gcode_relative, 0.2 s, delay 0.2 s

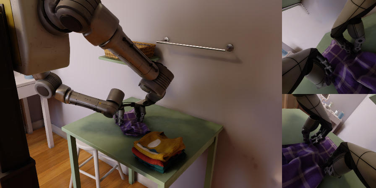R 603 -34 17, 1 4 -100, 9 100 4, 0, tips 17 40 135, 25 53 135, 6 57 135, -11 62 131. L 509 30 17, 4 3 -100, -73 -68 -5, 11, tips 15 -31 134, 25 -58 136, 6 -58 136, -11 -58 131. Base. Camera -352 -831 662, 72 59 -36, 64 -77 0

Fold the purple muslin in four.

T1 G91 G1 X0.0 Y0.0 Z0.0 A0.0 B0.0 C0.0 S0.3
T1 M100 (thumb) 1.1 8.9 -3.4
T1 M100 (index) -1.7 -2.9 -0.6
T1 M100 (middle) 0.1 -0.3 -1.2
T1 M100 (ring) 0.0 -4.6 0.0
T2 G91 G1 X0.0 Y0.0 Z0.0 A0.0 B0.0 C0.0 S0.5
T2 M100 (thumb) 0.2 -3.6 0.8
T2 M100 (middle) 0.0 2.3 0.2
T2 M100 (ring) 0.0 1.6 0.0
